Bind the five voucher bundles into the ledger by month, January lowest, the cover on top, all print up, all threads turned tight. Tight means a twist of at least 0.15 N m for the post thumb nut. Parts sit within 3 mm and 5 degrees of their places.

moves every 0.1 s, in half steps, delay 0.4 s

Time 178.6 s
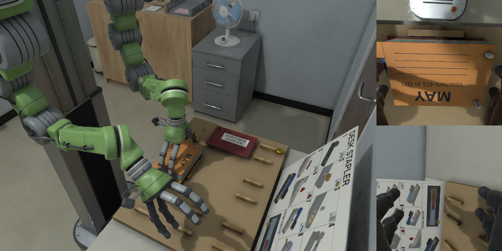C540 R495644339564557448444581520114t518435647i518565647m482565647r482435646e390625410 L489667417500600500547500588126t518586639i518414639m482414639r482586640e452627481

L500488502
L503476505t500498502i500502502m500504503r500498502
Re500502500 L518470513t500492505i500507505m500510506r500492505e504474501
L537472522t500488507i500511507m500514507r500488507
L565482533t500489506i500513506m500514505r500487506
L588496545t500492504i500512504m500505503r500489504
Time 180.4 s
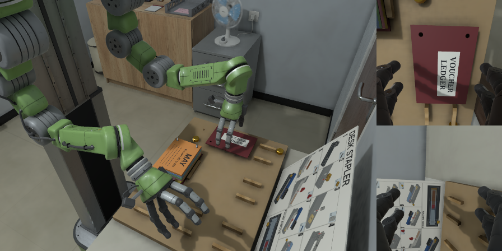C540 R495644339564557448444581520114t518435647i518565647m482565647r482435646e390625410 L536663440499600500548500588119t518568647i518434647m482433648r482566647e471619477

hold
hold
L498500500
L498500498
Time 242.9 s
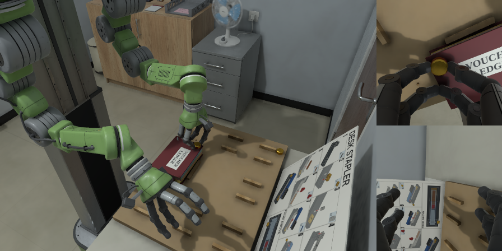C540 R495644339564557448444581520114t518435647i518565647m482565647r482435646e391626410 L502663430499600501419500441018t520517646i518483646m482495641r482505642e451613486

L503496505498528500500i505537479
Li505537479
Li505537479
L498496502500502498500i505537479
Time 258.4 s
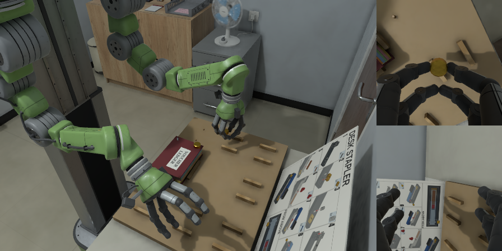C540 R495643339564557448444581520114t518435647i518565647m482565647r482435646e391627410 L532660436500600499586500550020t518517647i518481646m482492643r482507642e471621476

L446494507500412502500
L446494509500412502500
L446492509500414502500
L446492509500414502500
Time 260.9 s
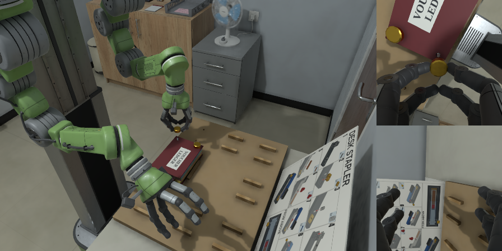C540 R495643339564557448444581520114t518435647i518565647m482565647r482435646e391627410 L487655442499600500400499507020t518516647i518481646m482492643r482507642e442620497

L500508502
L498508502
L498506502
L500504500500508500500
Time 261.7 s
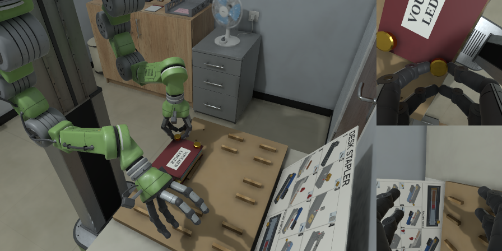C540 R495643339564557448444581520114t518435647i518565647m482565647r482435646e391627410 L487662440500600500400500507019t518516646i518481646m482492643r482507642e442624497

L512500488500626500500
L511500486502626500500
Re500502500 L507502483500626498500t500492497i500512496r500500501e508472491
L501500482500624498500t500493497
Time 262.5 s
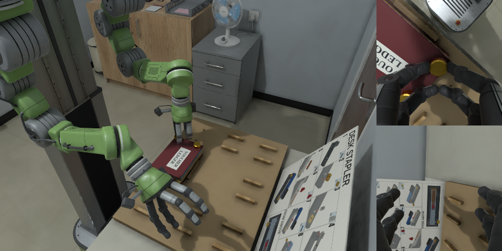C540 R495644339564557448444581520114t518435647i518565647m482565647r482435646e391627410 L492663436500600500492500600019t518516646i518481646m482492643r482507642e444617494

L483500491500626500500i500514495e498498502
L483500495500624500500m500502499r500499499e497502506
L480500499500624500500e494502509
L481500503500624500500e492500511
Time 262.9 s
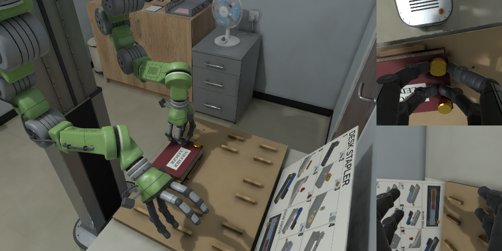C540 R495644339564557448444581520114t518435647i518565647m482565647r482435646e391628410 L491663433500600500571500570019t519516646i518481646m482492643r482507643e445615493

L483500507500626500500e492502513
Re498492502 L484500512500624500500e491508515
Re498492502 L486500514500624500500e489502516
L489500516500624500500e489500518
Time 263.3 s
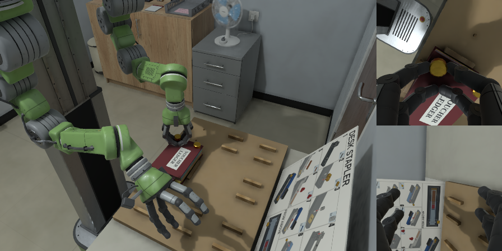C540 R495643339564557448444581520114t518435647i518565647m482565647r482435646e391628410 L487663431500600500600500490019t519516646i518481646m482492642r482507642e445614494

L493500519500626500500e489502516
L497500520500624500500e489504514
L501500520500624500500e490502513
L505500519500624500500e490500511
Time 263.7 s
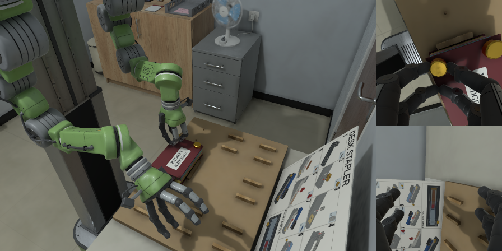C540 R495643339564557448444581520114t518435647i518565647m482565647r482435646e391627410 L484663433500600500556500417019t519516646i518481646m482493642r482507642e443615496

L509500518500624500500e493500505
Re498492502 L512500516500618500500e498502502
L509500510500576500500
Re498498500 L503500505500532498500e498488502
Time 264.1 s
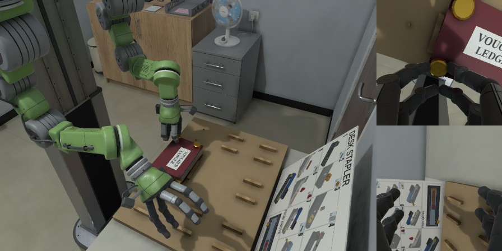C540 R495643339564557448444581520114t518435647i518565647m482565647r482435646e391628410 L483663437500600500472500404019t519516646i518481646m482493642r482507642e441615500

hold
hold
Lt500493498i501510497m500501500
Lt500498499i500504499m500501500
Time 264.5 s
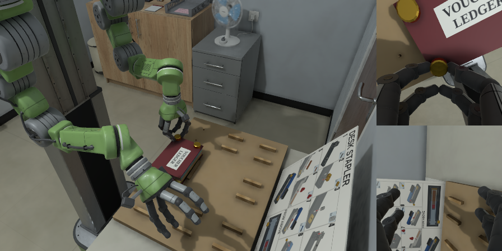C540 R495643339564557448444581520114t518435647i518565647m482565647r482435646e391627410 L485663439500600499414500449019t519517646i518481646m482493642r482507642e440615500

Lt500501500i500499500m500499500r500501500
Lt500501500i500499500r500502500
Lt500502500i500498500m500497500r500503500
Lt500502500i500498500m500497500r500503500
Lt500506500i500494500m500491501r500508501
L498498500t500505500i500495500m500489503r500511503
Li500498500m500489503r500511503
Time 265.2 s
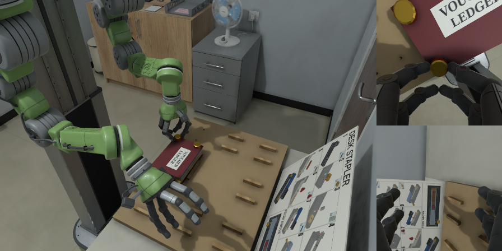C540 R495643339564557448444581520114t518435647i518565647m482565647r482435646e391627410 L485663440501600500413500451023t519518647i518480646m482492642r482508642e440614501

Lm500492503r500509503
hold
Lm500497501r500503501
hold
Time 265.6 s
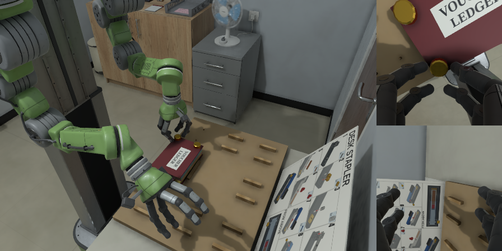C540 R495643339564557448444581520114t518435647i518565647m482565647r482435646e391627410 L485663439501600500413500451033t519524647i518475646m482483644r482517644e440614501

Lr500501500
hold
L498500500500492500500
L494498497500450500500
L489494490500404500500
L488494486500378502500
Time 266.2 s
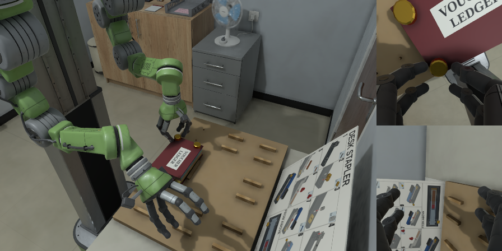C540 R495643339564557448444581520114t518435647i518565647m482565647r482435646e391627410 L485663439501600500413500451033t519524647i518476646m482476646r482524646e440614501

L490496484500374502500
L495498483500374500500
L499498482500374500500
L503498482498374500500
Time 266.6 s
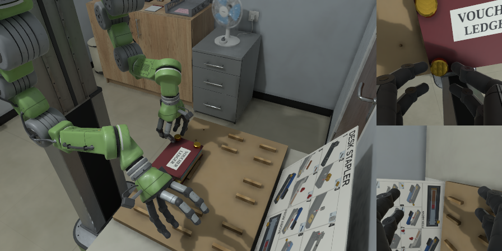C540 R495643339564557448444581520114t518435647i518565647m482565647r482435646e391627410 L484662438501600500442500419033t519524647i518476646m482476646r482524646e440616500

L507498483498374500500
L511498486500374500500
L514498488500372500500
L517498493500374500500
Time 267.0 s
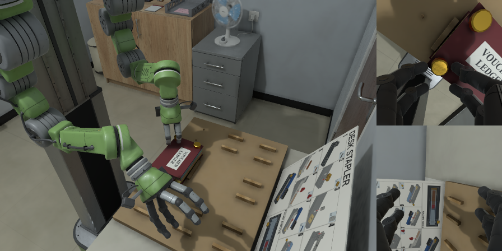C540 R495643339564557448444581520114t518435647i518565647m482565647r482435646e391627410 L483662434500600500527500404033t519524647i518476646m482476646r482524646e443620497

L519498497500374500500
L518498503498374500500
L517500507498374500500
L514500511500374500500
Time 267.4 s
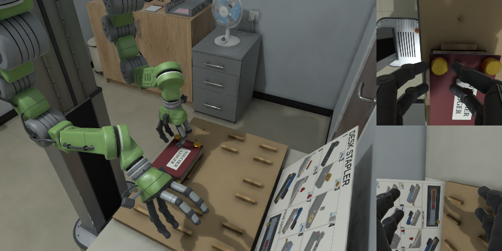C540 R495643339564557448444581520114t518435647i518565647m482565647r482435646e391627410 L486662431501600500592499461033t519524647i518476646m482476646r482524646e446625493

L514498512500372500500
L510498516500372500500
L507498519498374500500
L503498521498374500500
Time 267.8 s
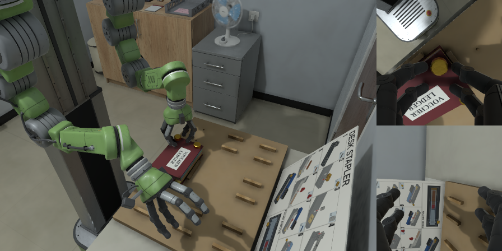C540 R495644339564557448444581520114t518435647i518565647m482565647r482435646e391627410 L490661432501600500588500547033t519524647i518476646m482476646r482524646e447627490

L499498520500374500500
L495500519500372500500
L491502519500372500500
L487502516498374500500
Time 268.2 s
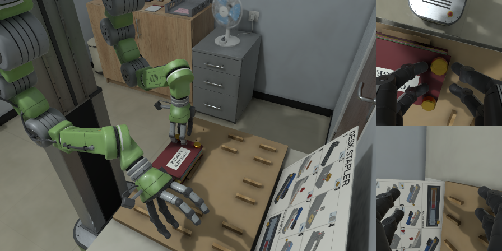C540 R495644339564557448444581520114t518435647i518565647m482565647r482435646e391627410 L492661435501600500518500598033t519524647i518476646m482476646r482524646e447627491

L486504514498382500500t500497500i500502500m500502500r500498500
L490504509500422500500t500495500i500504500m500504500r500495500
L495500503m500505500
L498498500500494500500t500495500i500504500m500504500r500495500
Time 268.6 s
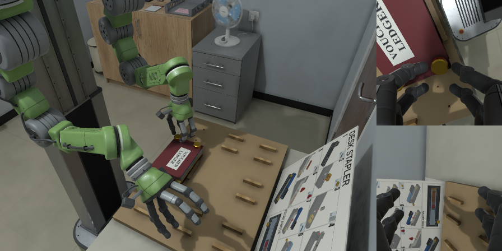C540 R495643339564557448444581520114t518435647i518565647m482565647r482435646e391627410 L491661439500600500434500575033t519524647i518476646m482476646r482524646e445627493

Lt499500500i500504500m500504500r500495500
Lt500501500i500504500m500503500
Lt500497499i500502499r500498499
Lt500492498i500506498m500506498r500495498
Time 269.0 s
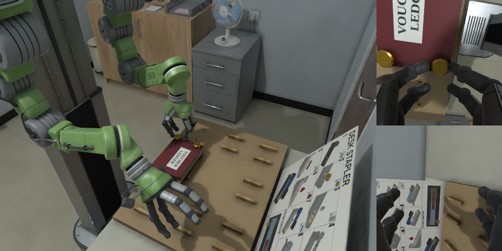C540 R495643339564557448444581520114t518435647i518565647m482565647r482435646e391627410 L489662440501600500408500539026t519520647i518479646m482480646r482520646e444627495

Lt500489497i500511496m500510496r500490496
Lt500489496i500512495m500511495r500490496
L500500500500508500500i500513495m500508497r500492497
L507500497500548500500
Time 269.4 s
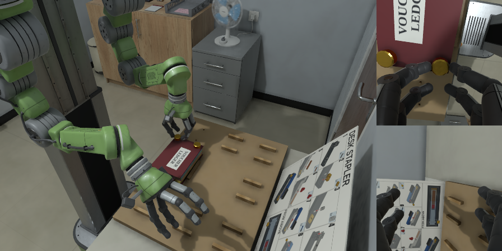C540 R495643339564557448444581520114t518435647i518565647m482565647r482435646e391627410 L489662440501600500408501539024t518520647i518481646m482483646r482516646e444628495

L512498492500592500500t500490497i500513496
L512498488500616500500
L509498485500620500500
L505498485500622500500
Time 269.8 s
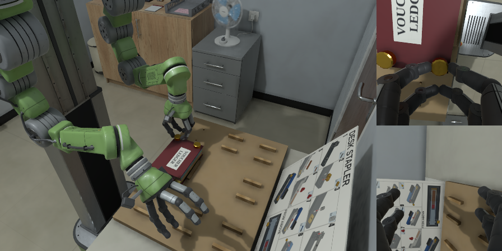C540 R495643339564557448444581520114t518435647i518565647m482565647r482435646e391627410 L489662440500600500410500543021t518518646i518482646m482493642r482507642e444628495

L503498482500622500500
L499500484500622500500
L495498483500622498500
L490498486500622498500
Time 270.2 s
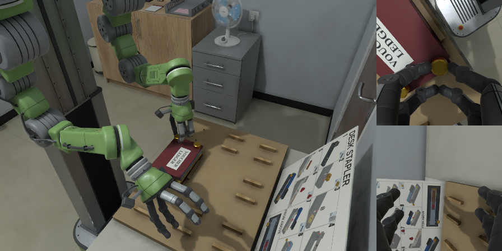C540 R495643339564557448444581520114t518435647i518565647m482565647r482435646e391627410 L492662437500600500468500595021t518518647i518482646m482493643r482507642e445624493

L486498488500622500500
L485500491500622500500
L483500493500622500500
L480498499500622500500
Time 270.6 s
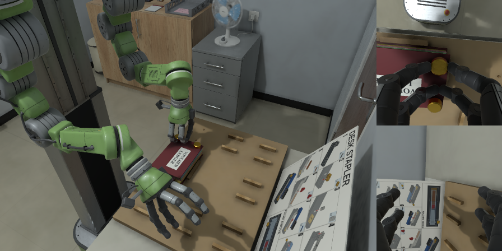C540 R495643339564557448444581520114t518435647i518565647m482565647r482435646e391627410 L491662433501600500552500586021t518518647i518481646m482493643r482507642e446620492

L481498503500620500500
L481500505500622500500t500491497i500512496m500501500r500499500e492492513
L482500509500622500500e492502513
L486498514500622500500e491506515
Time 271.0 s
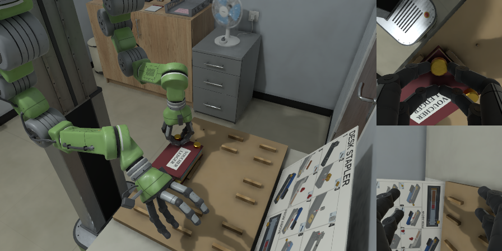C540 R495644339564557448444581520114t518435647i518565647m482565647r482435646e391627410 L488662431500600500599500517021t518518647i518481646m482493643r482507642e446617493

L487498516500622500500t500492497i500511496r500499500e489502516
L491500519500622500500m500499500e489498516
L495500519500622498500t500493497i500510497r500501500e489498514
L499500520500622498500e490500513
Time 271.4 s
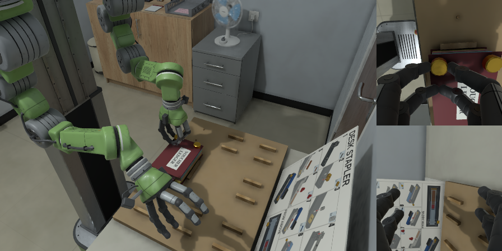C540 R495644339564557448444581520114t518435647i518565647m482565647r482435646e391628410 L485662432500600500577500436021t518518647i518481646m482493643r482507643e444615495

L503498521500622500500t500492497i500511497e492502509
Re498494502 L507498519502622500500t500491496i500513495m500502499r500498499e493500505
L512498516500622500500t500490496m500503499r500497499e495500503
Re500498500 L514498512500622498500t500489496e496494501
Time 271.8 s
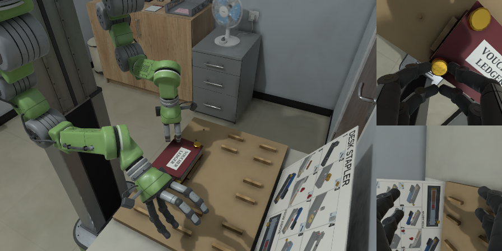C540 R495644339564557448444581520114t518435647i518565647m482565647r482435646e391628410 L483662435501600500502500400021t518518647i518481646m482492643r482508643e442615499

L514498511500614498500t500492498i500510497m500502500e498496500
L509498506500576500500t500497499i500503499m500501500r500499500
Lt500501500i500499500m500499500r500501500
L500498500500506500500t500501500i500499500m500498500r500502500
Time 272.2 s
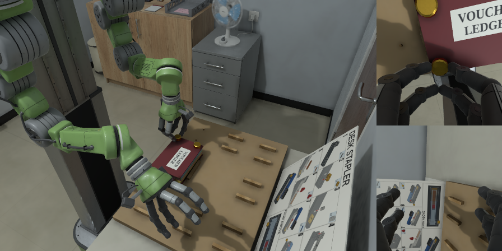C540 R495643339564557448444581520114t518435647i518565647m482565647r482435646e391627410 L485662439500600500426500433021t518519647i518482646m482493643r482507643e440615500

Lt500502500i500498500m500497500r500503500
Lt500502500i500498500m500497500r500503500
Lt500505499i500495500m500491501r500509501
Lt500503499i500496500m500489502r500511502
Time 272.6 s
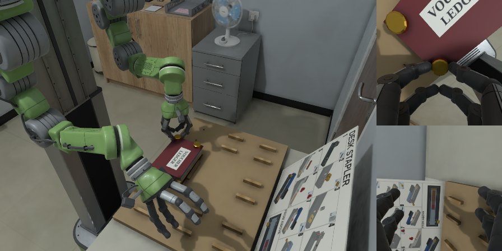C540 R495643339564557448444581520114t518435647i518565647m482565647r482435646e391627410 L486662440500600500404500471024t518520647i518481646m482492643r482508643e440614500

Lm500489503r500511503
Lm500492502r500508502
hold
Lm500497501r500503501
Lr500502501
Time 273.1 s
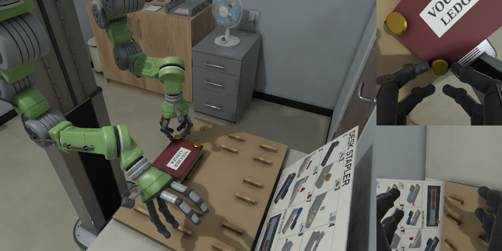C540 R495643339564557448444581520114t518435647i518565647m482565647r482435646e391627410 L486662440500600500404500472032t518525646i518477646m482485644r482515644e440614500

hold
Lm500499500
L498500502500492500500
L492498499500452500500
L487496494500410500500
L486494489500386500500
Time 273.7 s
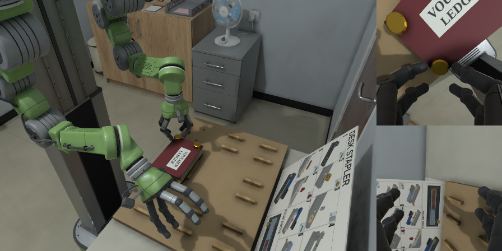C540 R495643339564557448444581520114t518435647i518565647m482565647r482435646e391627410 L486662440500600500404500471033t518525646i518476646m482476646r482524647e440614500

L488496486500382500500
L490498484500380500500
L495498483500380500500
L497498483500380500500e511516486
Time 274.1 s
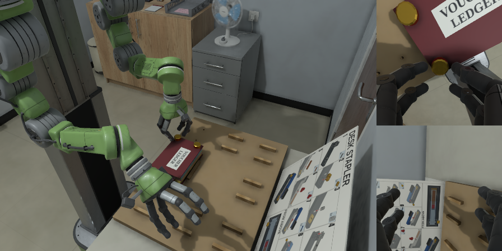C540 R495643339564557448444581520114t518435647i518565647m482565647r482435646e391627410 L485661439500600500418500443033t518525646i518476646m482476646r482524647e440616500

L501500484498380500500e511506486
L505502485500380500500e508500487
L509498485500380500500e509496485
Re500500500 L512498488500382500500e508494487
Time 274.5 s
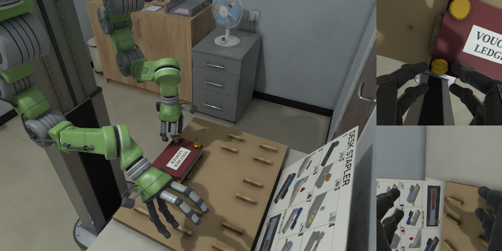C540 R495643339564557448444581520114t518435647i518565647m482565647r482435646e391627410 L483661436500600500488500401033t518525646i518476646m482476646r482524647e442620498

L514500490498380500500e508496489
L515500494498380500500e506502489
Re500496500 L516498499498380500500e508504489
Re500498500 L518498503500380500500e505500493
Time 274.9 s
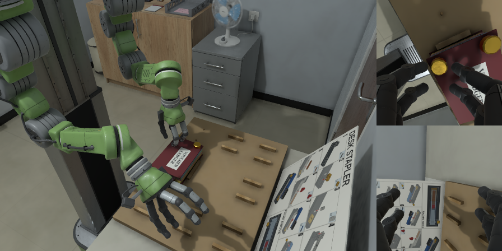C540 R495643339564557448444581520114t518435647i518565647m482565647r482435646e391627410 L484661433500600500566500425033t518525646i518476646m482476646r482524647e444621494

L517498505500380500500e503498494
L514502511500380500500e500500498
L512500512500380500500e500504502
Re498494502 L510500516500380500500e497500504
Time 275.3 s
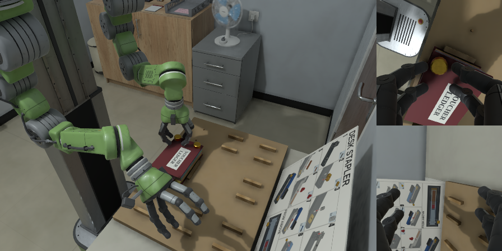C540 R495644339564557448444581520114t518435647i518565647m482565647r482435646e391628410 L488661431500600500600500499033t518525646i518476646m482476646r482524647e446621492

L507498517500380500500e495502507
L503498519500380500500e492500511
L499500520500380500500e490504513
L495500519500380500500e489502514
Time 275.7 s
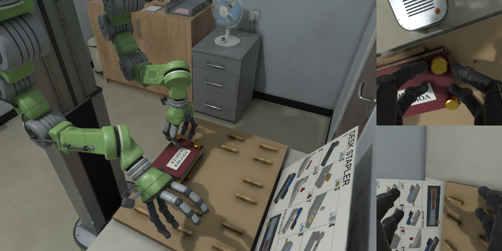C540 R495643339564557448444581520114t518435647i518565647m482565647r482435646e391628410 L491661433500600500567500574033t518525646i518476646m482476646r482524647e446621491

L491500517500382500500e488502514
L489500516500380500500e488504514
L486502514500380500500e488504514
L484504512500380500500e490510513
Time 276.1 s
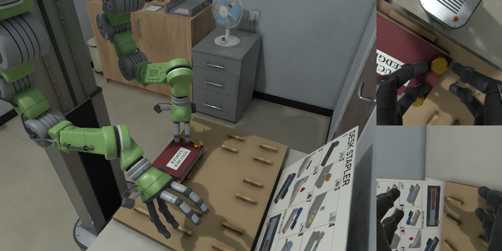C540 R495644339564557448444581520114t518435647i518565647m482565647r482435646e391627410 L492661436500600500488500599033t518525646i518476646m482476646r482524647e445621493

Re498492502 L483504507500388500500t500498500i500503500m500502500r500497500e492514509
L489504504500428500500t500496500i500505500m500504500r500495500e497514506
L494500501500470500500m500504500r500495500
Lt500496500i500505500m500504500r500495500
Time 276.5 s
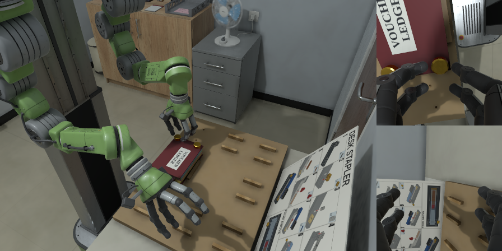C540 R495644339564557448444581520114t518435647i518565647m482565647r482435646e391628410 L490661439500600500418500557033t518525646i518476646m482476646r482524647e443622496

Lt500496500i500505500m500504500r500496500
Lm500504500
Lt500498499i500504498m500503499r500496498
Lt500495498i500509496m500507497r500492497
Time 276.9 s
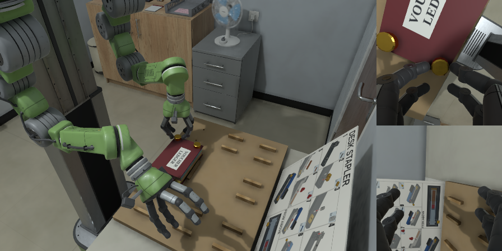C540 R495644339564557448444581520114t518435647i518565647m482565647r482435646e391627410 L488662440500600500400500508026t518521646i518479646m482478646r482520647e442624497

L500500500500508500500t500492497i500514495m500511496r500488496
L506498499500546500500i500513495
L513498496500588500500t500491497i500514495m500507498
L515498492500614500500
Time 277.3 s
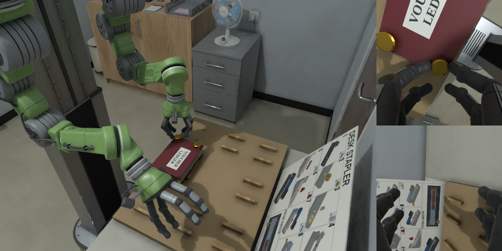C540 R495643339564557448444581520114t518435647i518565647m482565647r482435646e391627410 L488662440500600500400500508023t518520647i518481647m482483646r482516646e442624497

L514498490498618498500r500498499
L510498487498618500500i500513496
L507498485500618500500
Re500502500 L505498485500620500500e507472493
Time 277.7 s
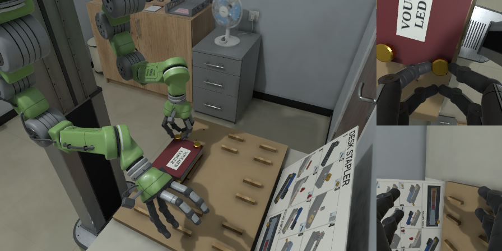C540 R495643339564557448444581520114t518435647i518565647m482565647r482435646e391627410 L489662440500600500407500537021t518519646i518482646m482492643r482506643e443622496

L501498484500620498500
L496498485500618498500
L492498485500618500500
L490498486500618500500e503492496
